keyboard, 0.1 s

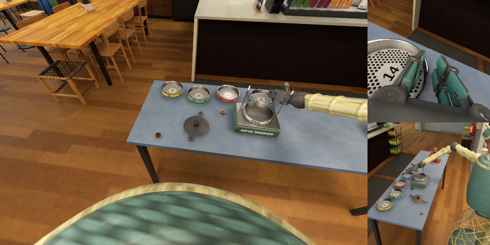R 590 648 784, -5 52 86, 100 1 5, 26. Base. Camera 701, 0 77 64, 100 0 0

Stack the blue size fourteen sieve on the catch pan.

> f1
